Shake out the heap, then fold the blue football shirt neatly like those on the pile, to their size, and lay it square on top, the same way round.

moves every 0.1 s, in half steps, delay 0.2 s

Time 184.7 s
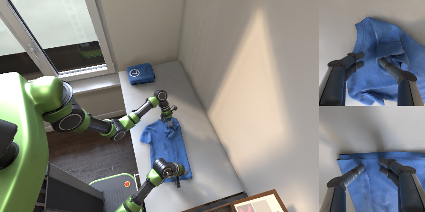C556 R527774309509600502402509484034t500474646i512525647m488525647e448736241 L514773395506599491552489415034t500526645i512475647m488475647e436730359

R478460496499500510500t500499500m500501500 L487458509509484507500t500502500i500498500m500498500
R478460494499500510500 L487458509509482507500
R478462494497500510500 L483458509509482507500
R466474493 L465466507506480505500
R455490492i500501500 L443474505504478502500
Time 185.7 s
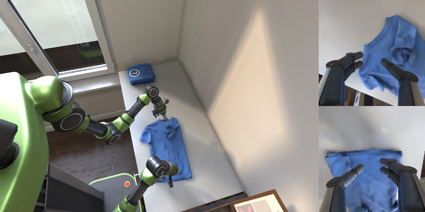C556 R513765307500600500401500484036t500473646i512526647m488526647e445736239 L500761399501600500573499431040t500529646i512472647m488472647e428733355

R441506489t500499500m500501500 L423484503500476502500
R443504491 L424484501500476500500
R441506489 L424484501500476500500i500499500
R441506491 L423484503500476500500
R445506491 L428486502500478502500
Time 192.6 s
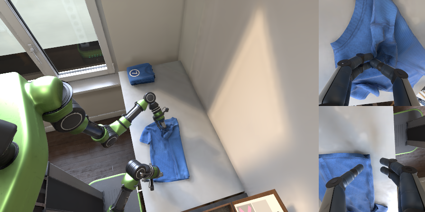C556 R491768303500600500401500484038t500472646i512526647m488527647e436737227 L505773387519595476557469424000t500504641i512494645m488493644e424734352

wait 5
L506498499502498500500
L512498497
L518498498502496502500
L518498500502496502500
L520498500502494502500
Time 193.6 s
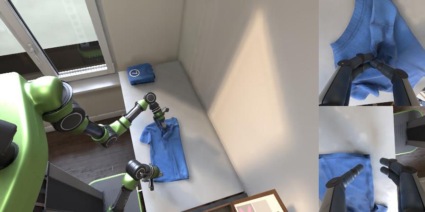C556 R491768303500600500401500484038t500472646i512526647m488527647e436737227 L506773387519595476558470424000t500504641i512494645m488493644e425734352

L518500498504494502500
L518500498
L518500498504496500500
L520498500502496500500
L518498500502494502500
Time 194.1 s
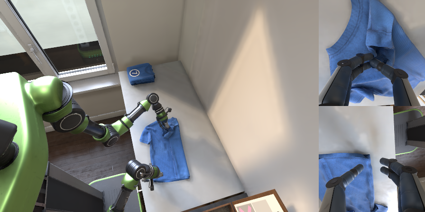C556 R491768303500600500401500484038t500472646i512526647m488527647e436737227 L510773387518596479561472426000t500504641i512494645m488493644e427734353

L514498499
hold
hold
L498498498
hold
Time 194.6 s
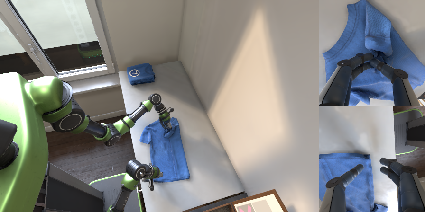C556 R491768303500600500401500484038t500472646i512526647m488527647e436737227 L514773387517597480564474427000t500504641i512494645m488493644e428733354

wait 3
L506484497504496502500
L514468497507492507500
L520456496509490509500
L521454494511490509500
L523454494511488509500
L527456494511488509500
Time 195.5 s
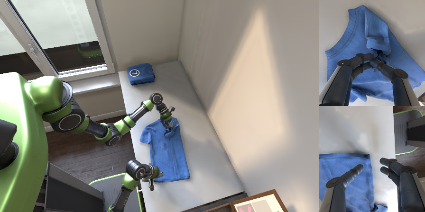C556 R491768303500600500401500484038t500472646i512526647m488527647e436737227 L516768387514598485568479429000t500504641i512494645m488493644e431733354

L530460497509488509500
L535466495509486511500
L539470495509484511500
L543474494509484511500
L545476494511486511500
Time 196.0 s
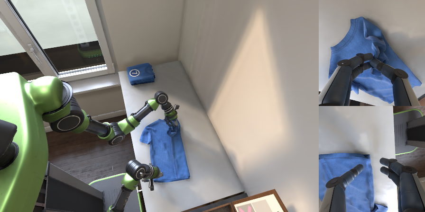C556 R491768303500600500401500484038t500472646i512526647m488527647e436737227 L522761386509599493574489434000t500504641i512494645m488493644e435731355

L547478494511486511500
L549484496509486511500
L550490498509484511500
L548496498509484513500
L544498498507486511500
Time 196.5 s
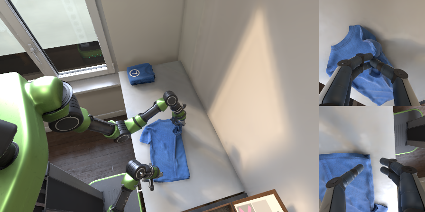C556 R491768303500600500401500484038t500472646i512526647m488527647e436737227 L531756386500600500582500443000t500504641i512494645m488493644e445727356

L534498499505490506500
L522500500
L510500499
hold
hold
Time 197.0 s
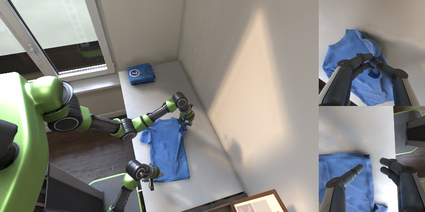C556 R491768303500600500401500484038t500472646i512526647m488527647e436737227 L541756386493600505587509451000t500504641i512494645m488493644e454723357

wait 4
L502498500
L520502504502494502500
L539504509502488504500
L553508511501484506500
L559508513502482504500
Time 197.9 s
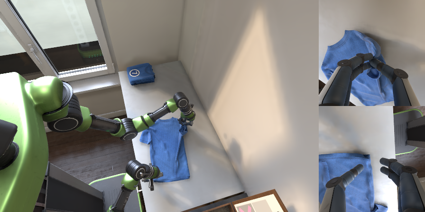C556 R491768303500600500401500484038t500472646i512526647m488527647e436737227 L543756386492600505587509452000t500504641i512494645m488493644e457721358

L557510513504482504500
L555512513504480504500
L549516510502482504500
L543518510502484502500
L537522509502486502500
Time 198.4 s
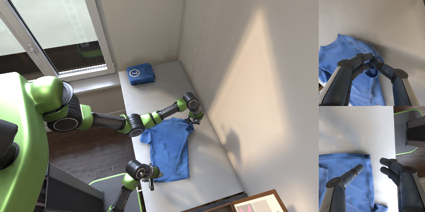C556 R491768303500600500401500484038t500472646i512526647m488527647e436737227 L555759389487599505593514465000t500504641i512494645m488493644e468712360

L533524509502486500500
L532526507502486500500
L532526507502486500500
L530524507502486502500
L526520506502486502500
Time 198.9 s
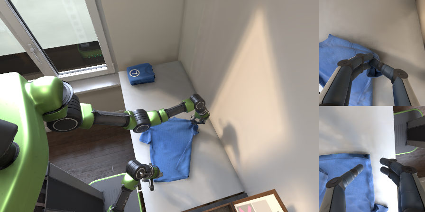C556 R491768303500600500401500484038t500472646i512526647m488527647e436737227 L564765392484599504596516475000t500504641i512494645m488493644e476704362

L520514504
L512508503
hold
hold
L498498498
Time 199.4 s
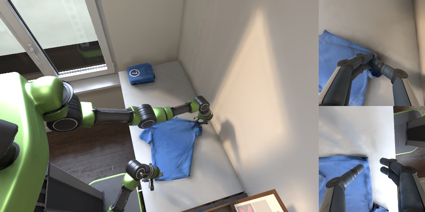C556 R491768303500600500401500484038t500472646i512526647m488527647e436737227 L568769393482598503597518483000t500504641i512494645m488493644e481696364

L498498498
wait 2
R519500510502500498500
R540500520502498496500t500501500m500499500
R556500527501498494500
R560498527501498492500i500499500
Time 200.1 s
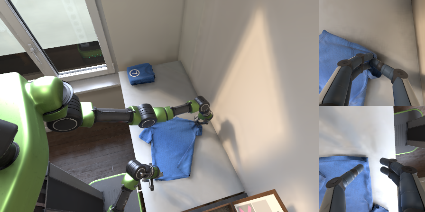C556 R492768304500600501401500484038t500472646i512526647m488527647e437737229 L569769393483598504597518483000t500504641i512494645m488493644e481696364

R560498527501498492500
R560498527503498492500t500501500
R560498527503498492500
R560498527503498492500t500501500i500499500m500498500
R560498529501498492500m500499500
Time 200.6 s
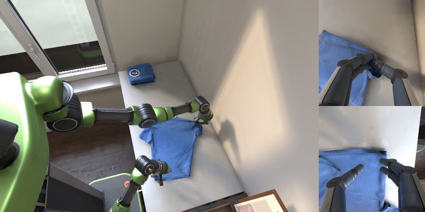C556 R506768311505600501402505483036t500473646i512526647m488526647e442737237 L569769393483598503597518482000t500504641i512494645m488493644e481696364

R560498527501498492500t500501500i500499500m500498500
R560498527503498492500m500499500
R558498527503498492500t500501500i500499500m500498500
R554498525503498492500m500500499
R546500522
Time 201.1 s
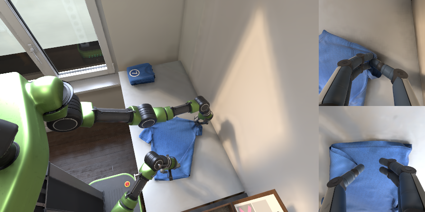C556 R519768317510599502402510481033t500474646i512525647m488524647e448735245 L569769393483598503597518482000t500504641i512494645m488493644e481696364

R535498515501500494500
R523498510
R512498505500500498500m500500501
hold
hold
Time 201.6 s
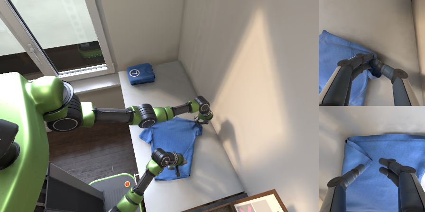C556 R528768321514599503403514481032t500475646i512524647m488524646e452734249 L569769393483598503597518482000t500504641i512494645m488493644e481696364

hold
R500508500500500502500
R502518500
R504524502500500504500
R506526503499500506500
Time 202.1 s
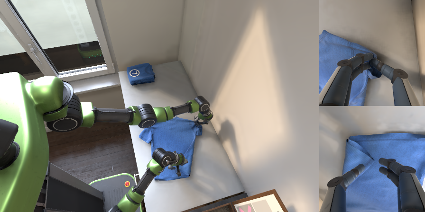C556 R529769322513599503403513481032t500475646i512524647m488524647e452734250 L569769393483598503597518482000t500504641i512494645m488493644e481696364

R506526503499500506500
R504524500499500506500
R502516500
hold
hold
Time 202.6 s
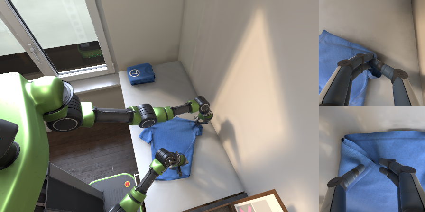C556 R530774322509600502402509480032t500475646i512524647m488524647e454733251 L569769393483598503597518482000t500504641i512494645m488493644e481696364

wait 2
R500502498499500510500
R502504498496500518500t500501500i500499500m500499500
R504504498t500505499i500496499m500496499
R504502498t500510497i500492498m500492498
R502500498t500516494i500487496m500487496
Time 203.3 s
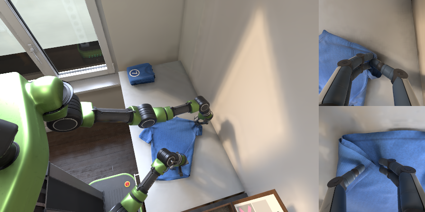C556 R530776323502600501402503480031t500475646i512524647m488524647e457732253 L569769393483598503597518483000t500504641i512494645m488493644e481696364

R502500498t500519493i500485495m500485495
Rt500515494i500487496m500487496
R502498500t500509497m500491498
R502498500t500503500i500496500
R504498500t500499502i500499501m500498501
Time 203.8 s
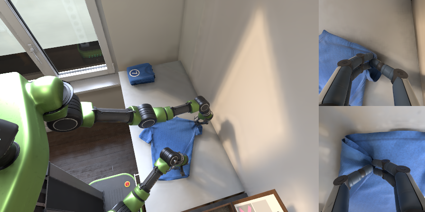C556 R531776322501600500402501480000t500495639i512508642m488508642e457732253 L569769393483598503597518482000t500504641i512494645m488493644e481696364

Rt500499502i500499501m500499501
R502500498t500501501i500498500m500498500
R502500498i500498500m500498500
Rt500503499i500496499m500496499
R502498498t500506498i500494498m500494498
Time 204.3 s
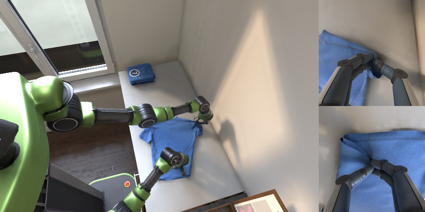C556 R532776323501600500402501480000t500496641i512506643m488505643e458732254 L569769393483598503597518482000t500504641i512494645m488493644e481696364

R502500498t500508497i500492498m500492497
R502500498t500511495i500491496m500491496
R502500498i500490496m500490496
Rt500511494i500490495m500489495
hold
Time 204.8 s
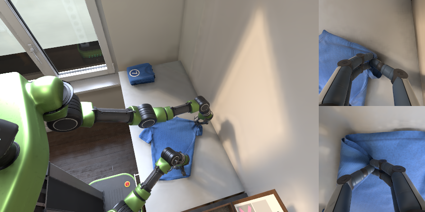C556 R532776323501600500402501480000t500498641i512504644m488504644e458731254 L569769393483598503597518482000t500504641i512494645m488493644e481696364

Rt500511494i500490495
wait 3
R498496500 L488488497497508492500
R498492500 L480480498493514483500
R496490500 L470472497491516483500
R496490500 L464468497493514487500
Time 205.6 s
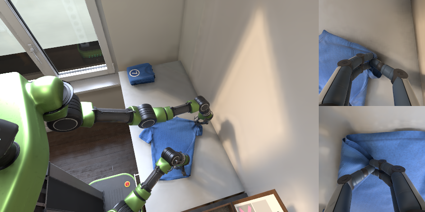C556 R533776323501600500402501480000t500498641i512503644m488503644e459731254 L568768393485599503597515480000t500504641i512494645m488493644e478701363

R498492500 L462468495495510490500
R500492498 L460470493497510492500
R500492498 L460472493497508492500
R500492498 L456474494497508494500
R501492494 L454476494495508494500
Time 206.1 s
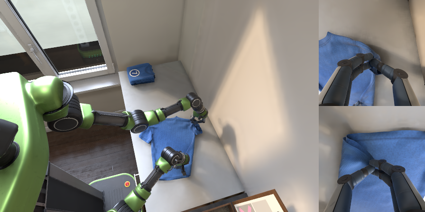C556 R532774323501600500402501480000t500498640i512503643m488503644e459731254 L561762392495600500595504471000t500504641i512494645m488493644e467712362

R503490490500498496500 L452480494495508494500
R503494486501496494500 L451482492497508492500
R503496484503494494500 L449484491497508492500
R503498484503494494500 L447488491497510492500
R505498486503494494500 L446492493497508492500
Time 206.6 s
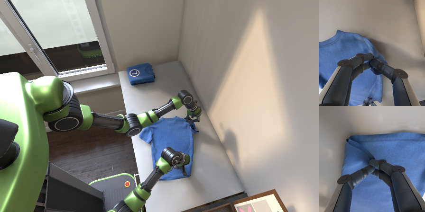C556 R533773322502600500402502479000t500498640i512503644m488503644e458732254 L553758391501600497594498466000t500504641i512494645m488493644e459718361

R505500486501494494500 L446496493497508494500
R505500484501496494500 L447498491497508494500
R505498484503496494500 L447500491495508494500
R505498484503496494500 L448502493495508492500
R505498486503494494500 L448506493495510492500
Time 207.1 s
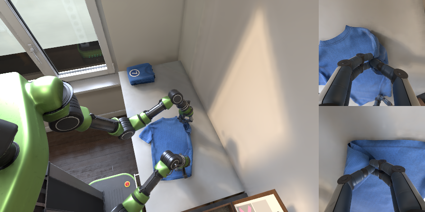C556 R535773319507600502403507475000t500498640i512503643m488503644e456733250 L540757390507600494591491459000t500504641i512494645m488493644e447726358

R503500486503494494500 L450510494497510492500
R505498486503494494500 L453514492497508492500
R505498486503496494500 L454516494497508492500
R505498484501496494500 L459518492497508494500
R505500484501494494500 L460520495497508494500
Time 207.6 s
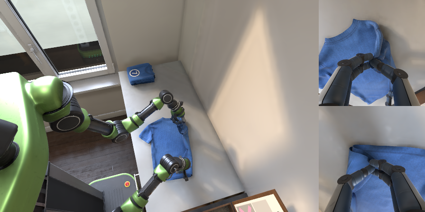C556 R536773316511599504405512471000t500498640i512503643m488503644e454734247 L530759389513599490587484454000t500504641i512494645m488493644e437731356

R505500484501494494500 L464522495497508492500
R505500486503494494500 L466524495497508492500
R503498486503496494500 L470526495497508492500
R503498486503496494500 L474528496497508492500
R505498486503496492500 L478530496495508492500
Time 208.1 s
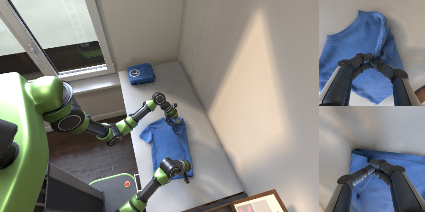C556 R538773313515599505407516468000t500498640i512503643m488503644e452735244 L522764388518597487583477449000t500504641i512494645m488493644e430733353

R505500486503494494500 L482528496497508492500
L488520497
R501500494500498498500
hold
hold
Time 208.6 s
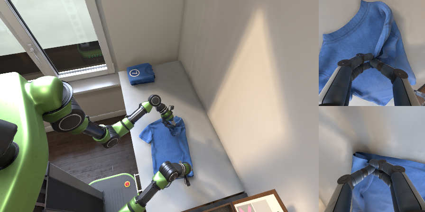C556 R539773311518598507408520465000t500499640i512503643m488503644e450735242 L519769387523596484579472445000t500504641i512494645m488493644e427734351

R498498498
hold
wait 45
R498500498 L496500502498506500500
R496500496500502500500 L494502505498512498500
R494502495 L491502509498516498500
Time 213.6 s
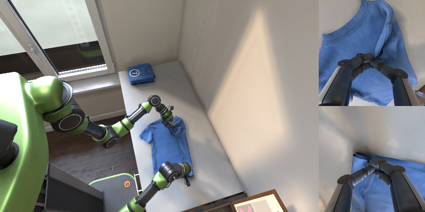C556 R539773311519598507409520465000t500499640i512503643m488503644e450735242 L519770387523596483579472445000t500504641i512494645m488493644e426734351

L489504509498518498500
R494500495500502498500 L489504509498518498500
R496500496500504498500 L491502507498518498500i500512494
R496500496 L491504507500518498500
R496500496 L491504507500516498500
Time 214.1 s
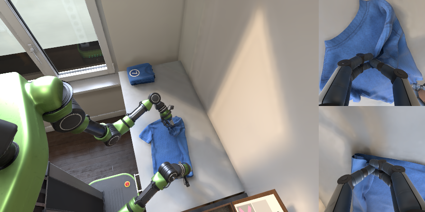C556 R538773311519598507408520466000t500499640i512503643m488503644e450736241 L517771389522595479571470437000t500504641i512494645m488493644e428733354

R496500496502502500500 L494502505500512498500
hold
hold
hold
hold
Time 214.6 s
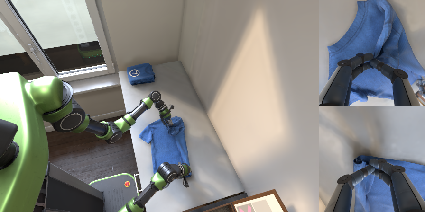C556 R538774310520598507408521468000t500499640i512503643m488503644e449736241 L516772391521595477564469430000t500504641i512494645m488493644e430732356

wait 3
R500500498498500502500 L501500494500498502500
R502500500498502504500 L505500490502498502500
R504500500 L507502487502496502500
R504502500500504504500 L507502487502496502500
R504502500497502506500 L507502485502496502500
R502502500497502506500 L507500485504498502500
R504500500497502506500 L507500487504498502500
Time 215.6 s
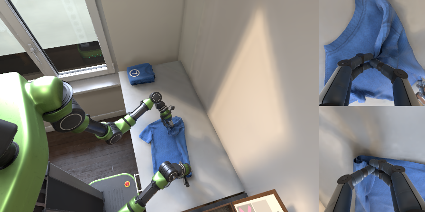C556 R538774310517598506407518469000t500499640i512503643m488503644e451735243 L517772389520595478567470432000t500504641i512494645m488493644e430733355

R504502500 L507500489
R502500500500502504500 L505500490502498500500
R500500500500502502500
L500498496
R498498498
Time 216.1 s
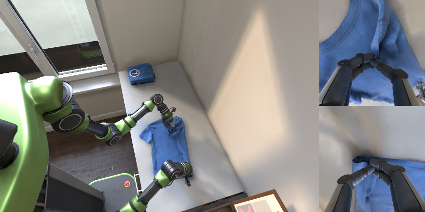C556 R539775311514599504406514470000t500499640i512503643m488503644e453735244 L519773387519596480568473432000t500504641i512494645m488493644e430733354

hold
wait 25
L498498500502500502500
R496500498500500502500t500506497i500494497m500494497 Lt500490496i500510495m500510496
R496500498500502504500t500497502i500502501m500502501 L496498502504498504500t500495498i500506497m500506498
R494498497t500488505i500509503m500510503 L496498502504498504500t500505502i500498500m500498500
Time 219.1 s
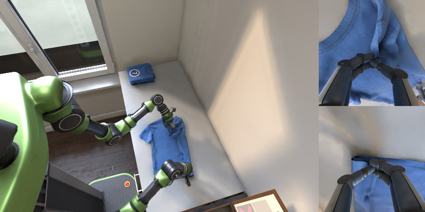C556 R539775311513599504405514471000t500498640i512503644m488503644e453735244 L519773387519596481568473432000t500504641i512494645m488493644e430733354

R494498499500502504500t500487504i500510502m500511502 L496498502506500505500t500511504i500492502m500493502
R494498499500502504500t500490503i500508502m500508502 L496498502t500513505i500491502m500491502
R496498500498502504500t500493501i500507501m500507501 L496498502504500504500t500511503i500490501m500491502
R496498498498502504500t500495500 L496500502504500504500
R496498498500502504500t500495500i500505500m500505500 L496500502506500505500t500505500i500495500m500495500
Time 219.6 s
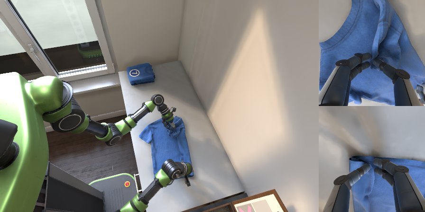C556 R538775311511599503405511472010t500486645i512513646m488513646e454734245 L518773387516597484569477431011t500515645i512487646m488486646e430733354

R494500497500502504500t500496500i500504500 Li500496500m500496500
R494500497500502504500t500496500i500504500m500504500 L496498502504500502500t500504500i500496500m500496500
R494498497500502504500t500496500i500504500m500504500 L496496502506500505500t500504500i500496500m500496500
R490486497499504506500 L494484503507498507500
R486474497497506506500t500497500i500504500m500503500 L494470503511498511500t500503500i500497500m500497500
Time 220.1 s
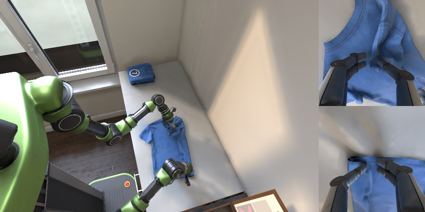C556 R537775311508600502404508473023t500479645i512520647m488520647e454734246 L517773388513598487570481431026t500522646i512479646m488479647e431733354

R484466497497508506500 L492462505513496513500
R482462496497508508500t500497500i500503500m500503500 L492460505513496513500t500503500i500497500m500497500
R482462496499508508500 L489460507513496513500
R480464496499506508500 L485460507513496513500m500498500
R462478495499506506500 L463470509509494511500
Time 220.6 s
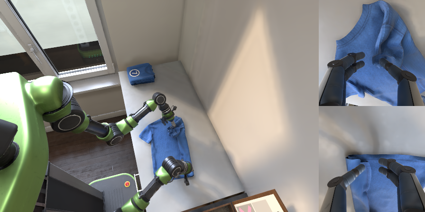C556 R534769310503600501403503478032t500475645i512524647m488524647e455734247 L516767390505600495572493431034t500526646i512475646m488475647e433732354

R442490495m500501500 L439480511505494506500
R426502494500504500500 L419488513502492502500
R420504493500504500500 L413490512500492500500t500501500i500499500m500499500
R422506493500504500500 L412490514500492500500
R422506493500504500500t500499500i500501500 L414492515500492502500i500499500
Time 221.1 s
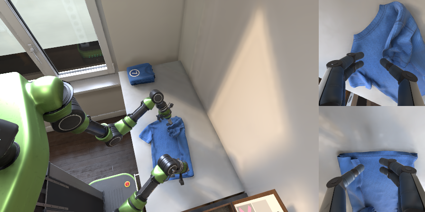C556 R524766310500600500402500482034t500474645i512525647m488525647e450735244 L505762393500600500576500435036t500527646i512474646m488474647e427734352

R424508493500504500500 L414492515500492502500
R422508493 L414492515500494502500t500501500i500499500m500499500
R422508491500504502500 L412492514500494500500
R420506491m500501500 L412490514500492500500
R420506493500504502500 L412492514500492500500
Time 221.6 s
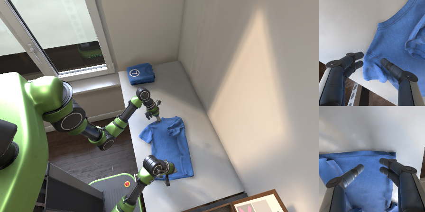C556 R507768309501600500401501484035t500473645i512526647m488525647e442737236 L486760396500600500579500439038t500529646i512473647m488473647e418736347

R426506494500504500500 L419492513500492502500
R448504495 L443494509
L470496503
hold
hold
